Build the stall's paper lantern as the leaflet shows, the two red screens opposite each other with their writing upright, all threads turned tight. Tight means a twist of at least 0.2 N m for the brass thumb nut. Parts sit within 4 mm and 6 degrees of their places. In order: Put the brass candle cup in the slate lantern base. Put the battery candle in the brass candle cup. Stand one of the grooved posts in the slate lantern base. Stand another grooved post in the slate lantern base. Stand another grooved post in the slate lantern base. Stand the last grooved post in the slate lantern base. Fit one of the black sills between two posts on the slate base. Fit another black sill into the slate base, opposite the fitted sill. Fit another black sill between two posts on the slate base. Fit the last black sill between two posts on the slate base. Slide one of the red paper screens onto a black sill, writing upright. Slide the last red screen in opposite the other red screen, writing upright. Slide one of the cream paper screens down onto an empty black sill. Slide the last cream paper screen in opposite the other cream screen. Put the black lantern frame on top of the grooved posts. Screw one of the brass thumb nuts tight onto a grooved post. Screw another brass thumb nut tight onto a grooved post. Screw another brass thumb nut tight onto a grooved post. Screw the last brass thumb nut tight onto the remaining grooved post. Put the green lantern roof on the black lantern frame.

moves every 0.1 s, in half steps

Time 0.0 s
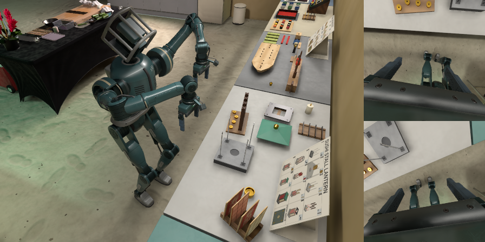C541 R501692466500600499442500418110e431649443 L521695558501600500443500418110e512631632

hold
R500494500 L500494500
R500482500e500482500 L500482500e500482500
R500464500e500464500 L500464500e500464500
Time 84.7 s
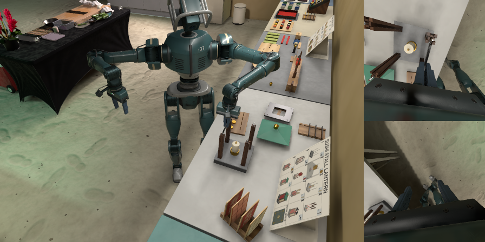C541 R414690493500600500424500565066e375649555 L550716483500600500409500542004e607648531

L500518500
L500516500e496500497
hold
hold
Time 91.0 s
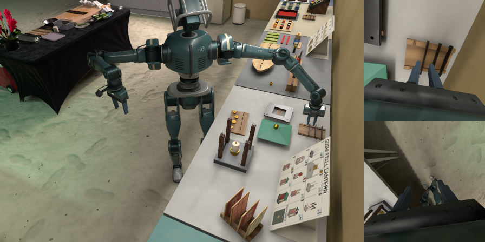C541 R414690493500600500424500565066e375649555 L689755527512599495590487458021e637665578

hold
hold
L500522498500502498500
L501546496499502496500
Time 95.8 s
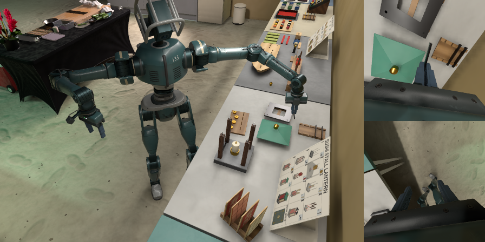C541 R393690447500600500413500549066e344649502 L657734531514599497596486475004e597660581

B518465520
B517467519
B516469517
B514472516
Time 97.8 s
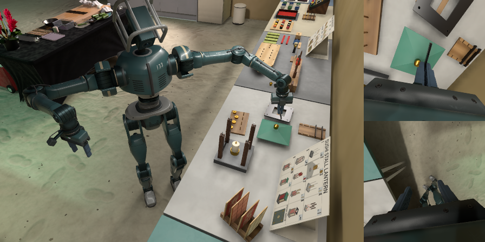C541 R385690421500600500408500540066e330649470 L635730526513599498598487483004e574660576

L440442442501508504500
L433438433501510504500
L430438430503510505500
L428440430503510507500
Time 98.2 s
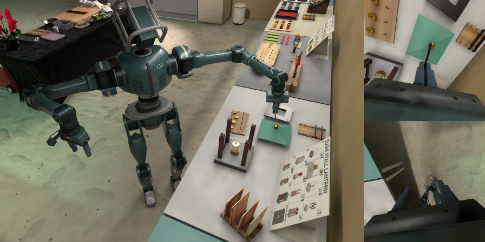C541 R385690421500600500408500540066e330649470 L621717512510599498597490476004e574658576

L426444429501510506500
L424450425501510506500
L422454425503510505500
L421462422503512505500e504478448
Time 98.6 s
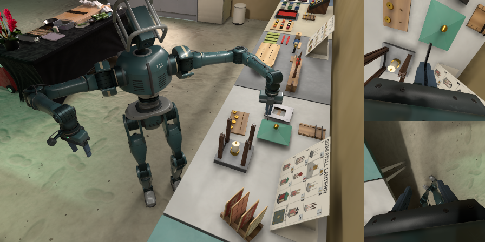C541 R385690421500600500408500540066e330649470 L607708498507600499595493470004e575656568

L421470420501512506500e505480442
L420482418501512506500e501486439
L417494420503512507500e499488431
L423500423501510504500e496492434
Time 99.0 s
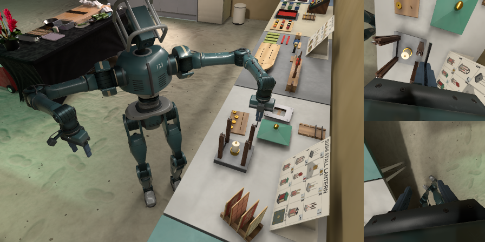C541 R385690421500600500408500540066e330649470 L588703478502600500592498461004e575653554

L433504431501508504500e493492440
L455520455499506504500
L478530478500504502500
L493524493
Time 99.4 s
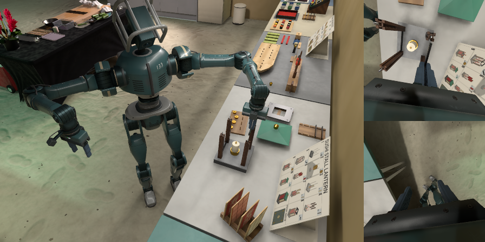C541 R385690421500600500408500540066e330649470 L579708470500600500590500457004e574653545

hold
hold
hold
L504502503502498498500
L507504505505498495500
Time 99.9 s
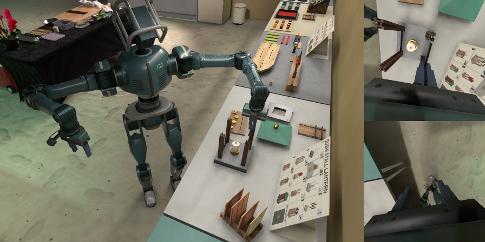C541 R385690421500600500408500540066e330649470 L579708470500600500591500457004e574653545

L506504503
hold
hold
L500514500
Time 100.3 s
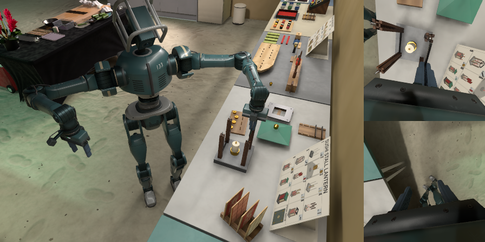C541 R385690421500600500408500540066e330649470 L580709470502600502591499458004e574653544

L500528500
L500534500
L500528498
L500522500
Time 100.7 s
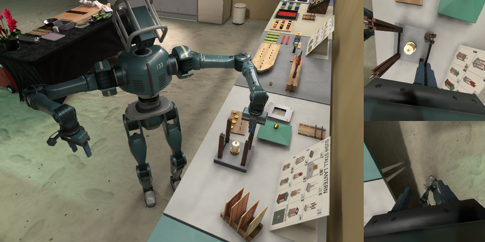C541 R385690421500600500408500540066e330649470 L580715470502600502591499458004e574655544

L500518500
L500516500
L500514500
hold
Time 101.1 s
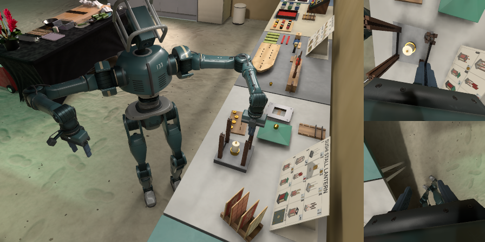C541 R385690421500600500408500540066e330649470 L580718470502600502591499458004e574656544

hold
L500500500
hold
L500506500
L500528500501500504500
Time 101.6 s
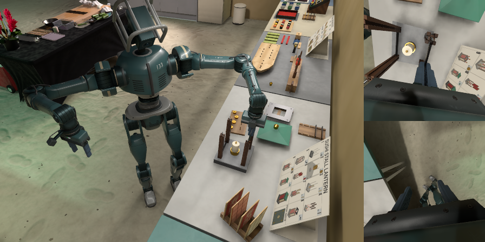C541 R385690421500600500408500540066e330649470 L580720470502600502591499458004e574656544

L500552500501500508500
L498568498500500510500
L500574498500500510500e497524485
L500578500500500510500e496522487
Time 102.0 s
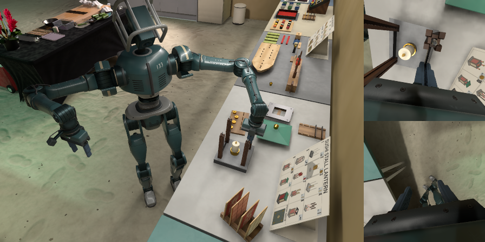C541 R385690421500600500408500540066e330649470 L580734470494600503590506458004e574661541

L500584500
L500588498
L500588498
L500576498
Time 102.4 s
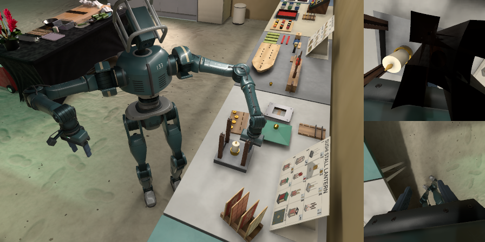C541 R385690421500600500408500540066e330650470 L580752471493600503590508458004e572668537

L500560498
L500542498
L502528498
L502514498
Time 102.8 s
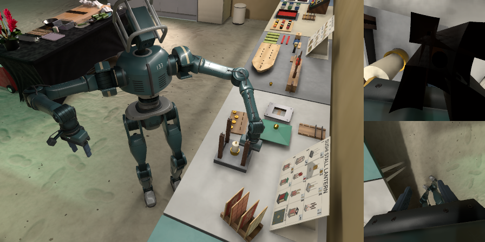C541 R385690421500600500408500540066e330650470 L580760471493600503590508458004e571672535

hold
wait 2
L502504498498498502500
L502502498498498502517
hold
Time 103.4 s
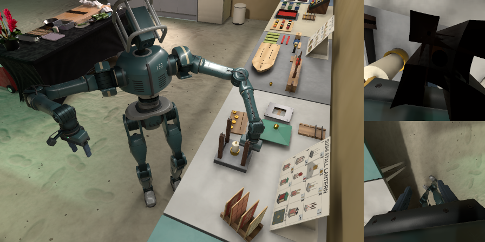C541 R385690421500600500408500540066e330650470 L580760470493600503591508458008e571673535

hold
hold
L500496500
L500474500
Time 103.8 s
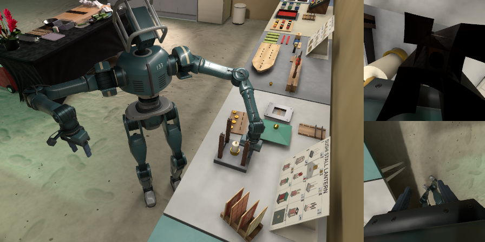C541 R385690421500600500408500540066e330650470 L580760470493600502591508459021e571672535

L500446500e508470512
L498426500
L500422502502502500500
L500418502
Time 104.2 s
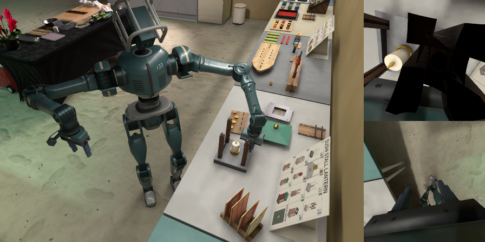C541 R385690421500600500408500540066e330649470 L580746470493600502590508458021e573666539

L500414500
L500398500500500500500
Re500500500 L502386502e505458517
L503378507e503458517
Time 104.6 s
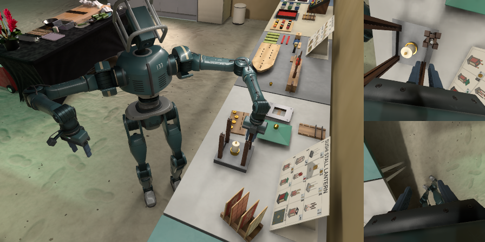C541 R385690421500600500408500540066e330649470 L580725470493600502590508458021e574659542

L509382518500498498500e502460521
L523400543499494496500
L538424570499490494500
L550460591498486491500
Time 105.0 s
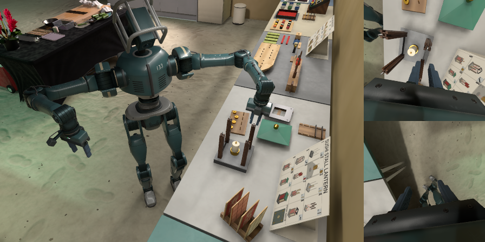C541 R385690421500600500408500540066e330650470 L585704479496600501592504462021e575653552

L558492602498484489500
L564514603498482489500
L567528600498484489500
L568540594498484489500e485516583
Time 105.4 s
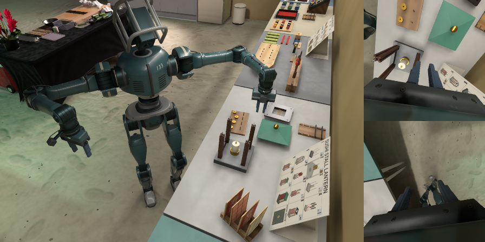C541 R385690421500600500408500540066e330650470 L598705500503600499596496473021e574657572

L568550592498484489500
L568558586498486489500
L566564583498486489500
L565568579498486491500
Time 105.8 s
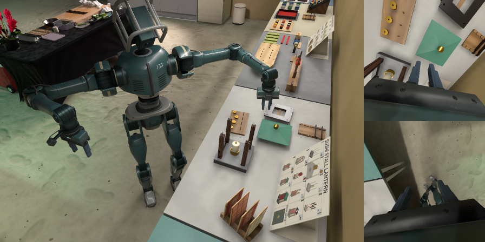C541 R385690421500600500408500540066e330649470 L612717519511599498598489484021e570660586

L565572577499488492500
L563576575499488492500
L561578574499488492500
L560578572499490492500
